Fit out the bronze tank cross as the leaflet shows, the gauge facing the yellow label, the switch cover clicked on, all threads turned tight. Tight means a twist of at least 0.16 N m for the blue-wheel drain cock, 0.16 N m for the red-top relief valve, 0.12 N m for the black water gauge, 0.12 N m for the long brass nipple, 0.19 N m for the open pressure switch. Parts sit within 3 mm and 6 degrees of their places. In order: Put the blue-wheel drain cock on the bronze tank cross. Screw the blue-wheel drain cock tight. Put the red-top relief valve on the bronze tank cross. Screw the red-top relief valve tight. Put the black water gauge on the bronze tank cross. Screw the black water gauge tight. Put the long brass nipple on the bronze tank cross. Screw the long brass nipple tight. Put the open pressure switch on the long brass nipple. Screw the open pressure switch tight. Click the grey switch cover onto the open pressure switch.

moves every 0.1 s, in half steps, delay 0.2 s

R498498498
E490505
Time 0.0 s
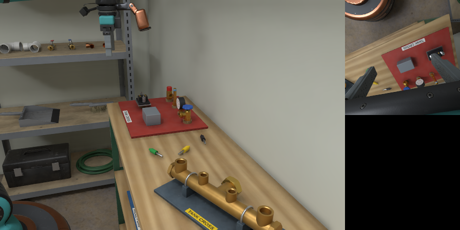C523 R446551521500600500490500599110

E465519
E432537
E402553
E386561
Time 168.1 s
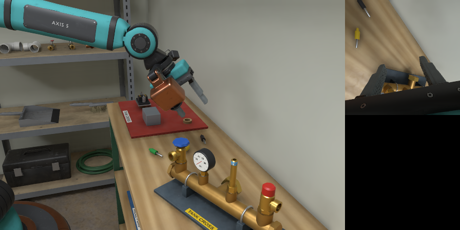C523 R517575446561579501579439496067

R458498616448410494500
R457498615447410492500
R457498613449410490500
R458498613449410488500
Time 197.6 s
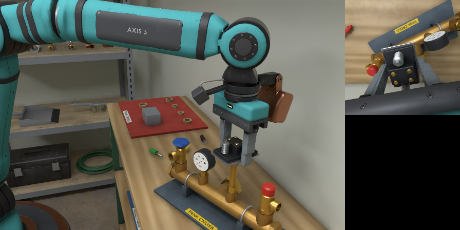C523 R535579383500600500461500592057

R498498502500642500500
R496498502500642500500
R497498503500640500500
R496498502500640500500
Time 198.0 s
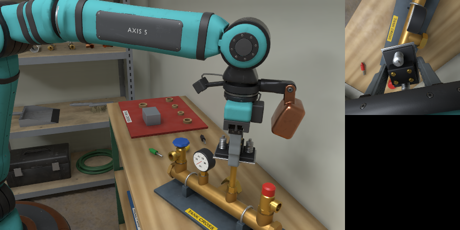C523 R535579383500600500538500592057

R497498503500640500500
R497498503500640500500
R496498503500640500500
R498498501500640500500
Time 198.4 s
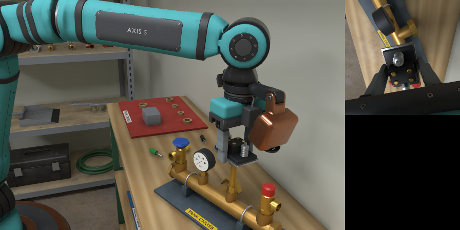C523 R535579383500600500592500538057

R498498502500640500500
R496498502500640500500
R496498501500640500500
R496498502500640500500
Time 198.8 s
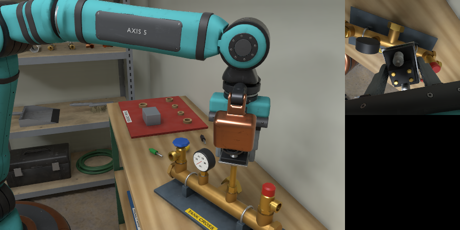C523 R535579383500600500592500462057

R497498503500640500500
R496498502500640500500
R496498503500630500500
R498498501500594500500
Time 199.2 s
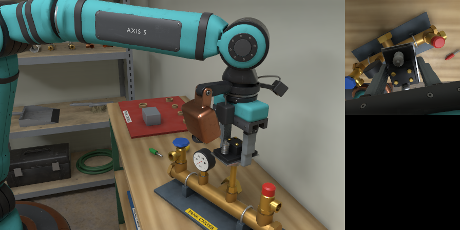C523 R535579383500600500529500404057

hold
hold
hold
hold
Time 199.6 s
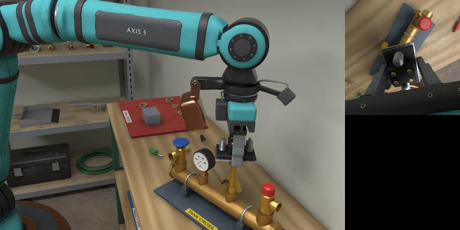C523 R535579383500600500490500401057

R496498502500500500540
R496498502500500500540
R496498502500500500540
R498496502500500500528
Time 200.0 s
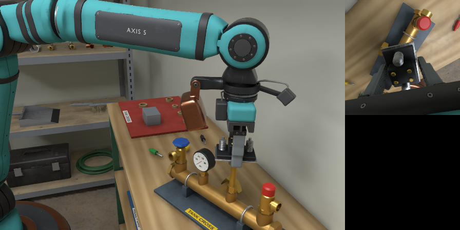C523 R535579383500600500489500401071

hold
hold
hold
R498496502500472500500
R498496500500430500500
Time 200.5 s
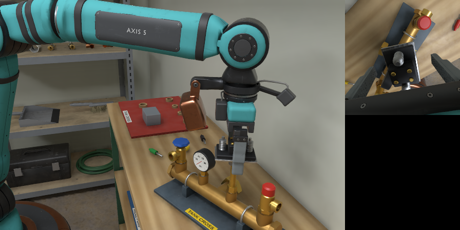C523 R535579383500600500489500401110

R498498500500392500500
R498498502500370500500
R498498502500362500500
R497496503498360499500
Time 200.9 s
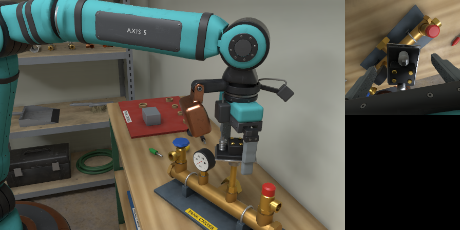C523 R535579383500600501535501407110

R497496501498360499500
R497496503499360499500
R498498501500360500500
R499498503500360500500
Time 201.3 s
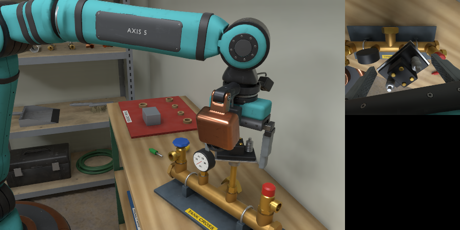C523 R535579383500600500587500450110

R498498502500360500500
R498496502500360498500
R498496502500360498500
R497496501501360498500
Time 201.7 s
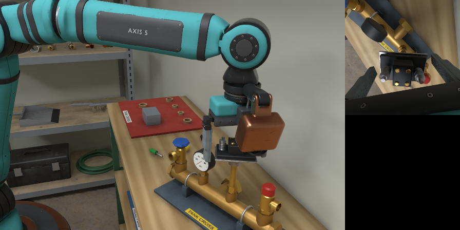C523 R535579383499600500597501526110

R497498501500360500500
R497498500500360500500
R497498502500360500500
R498496501500360500500
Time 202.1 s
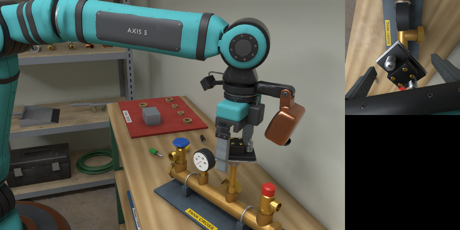C523 R535579383500600500550500587110

R498496502500360500500
R498496502500360500500
R498496502500360500500
R497496501500360500500
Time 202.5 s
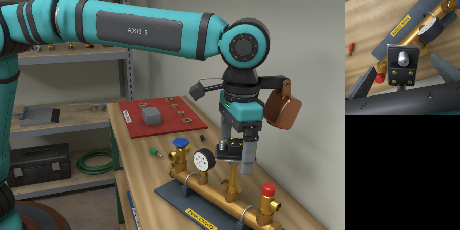C523 R535579383500600500464500593110

R497496501500360500500
R499498501500362500500
R498498501500388500500
R498498501500430500500
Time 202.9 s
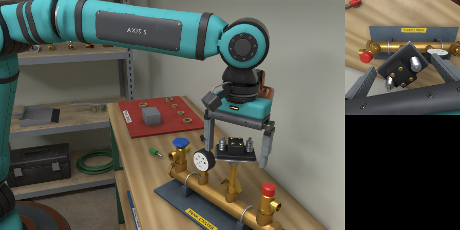C523 R535579383500600499413500550110

hold
hold
R498496502
hold
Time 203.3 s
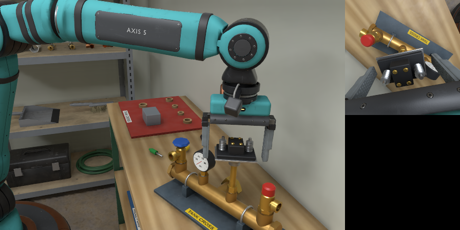C523 R535579383500600499401500512110

R498496502500500500462
hold
hold
hold
hold
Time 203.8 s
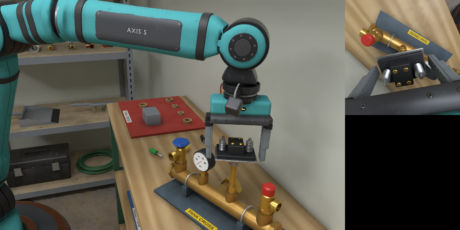C523 R535579383500600500401500511084

hold
R496498502500510500500
R496498502500544500500
R496498502500582500500
R496498503500612500500
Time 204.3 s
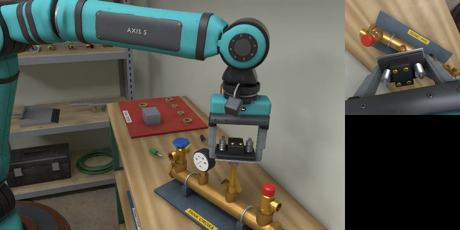C523 R535579383500600500402500517084

R497498503500626500500
R496498502500630500500
R497498502500630500500
R497498503500630500500
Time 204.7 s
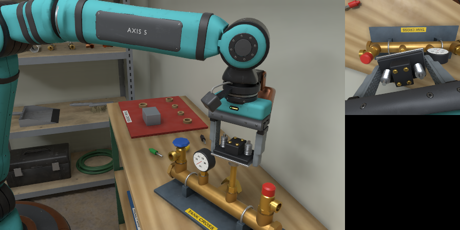C523 R535579383500600500432500573084

R496498502500630500500
R497498501500630500500
R498498502500630500500
R498498502500630500500
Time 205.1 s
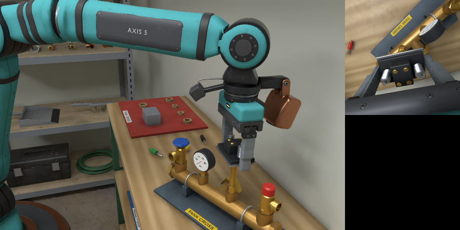C523 R535579383500600500497500600084

R496498503500630500500
R497498503500630500500
R497498502500630500500
R497498503500630500500
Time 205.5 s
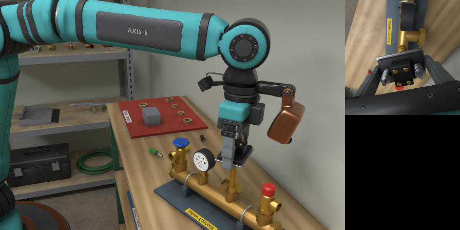C523 R535579383500600500565500576084

R497498503500630500500
R496498503500630500500
R497498501500626500500
R498498502500616500500
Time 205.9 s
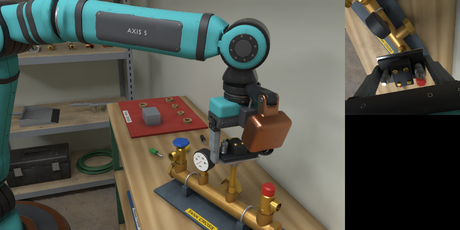C523 R535579383500600500597500523084

R496498502500602500500
R496498503500586500500
R496498501500572500500
R496498502500558500500
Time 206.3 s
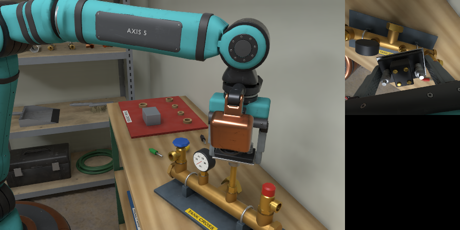C523 R535579383500600500592500460084

R497498502500548500500
R497498502498538501500
R497498503500528500500
R497498503500518500500
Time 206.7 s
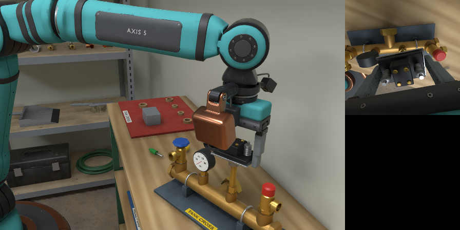C523 R535579383500600500574500433084

hold
hold
hold
R496498502500502500526
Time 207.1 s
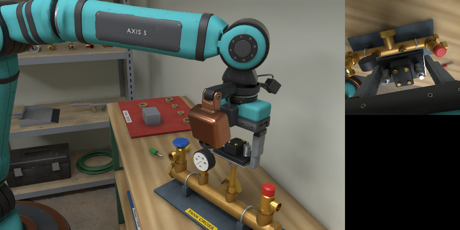C523 R535579383500600500568500426084

hold
hold
R499496501
hold
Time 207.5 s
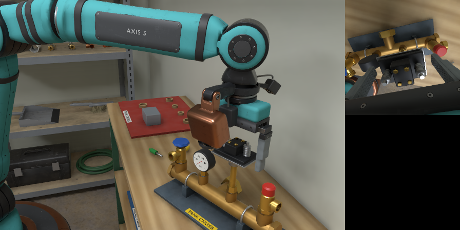C523 R535579383500600500567500426110

R499488501
R499476501
R499452501
R497424503
R487416526497490495500
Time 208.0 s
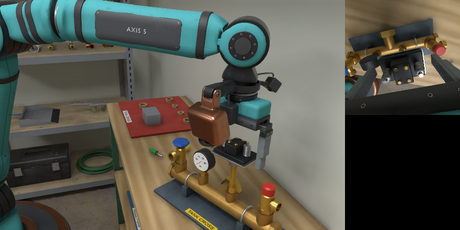C523 R535577383500600500567500426110

R472426564495474488500
R461448599489458474500
R454468618484448459500
R455482621479444446500
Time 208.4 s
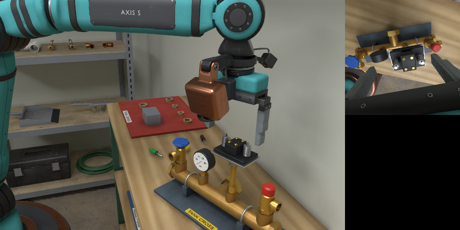C523 R533566388504600499572497431110

R458488619475442438500
R458488618473440437500
R458488619469438439500
R454490622468434449500
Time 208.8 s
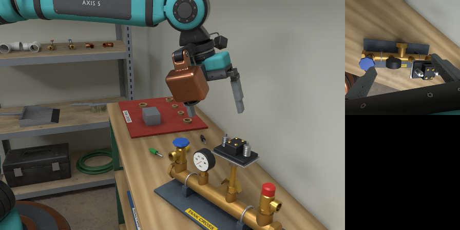C523 R526563407533594493585468458110

R450492625466432461500
R447494629466430475500
R443496630465430488500
R442498632462428495500
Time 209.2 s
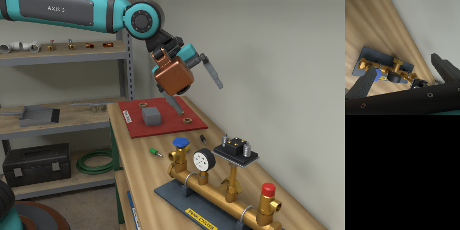C523 R519562426559581495581441497110

R439498632462428500500
R439500632462426501500
R440498631462426500500
R441500631463426497500
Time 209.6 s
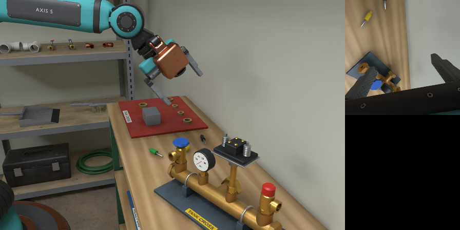C523 R509561450562578503569444545110

R439498632464426496500
R439500633466426495500
R439498636467428494500
R437500636467430493500
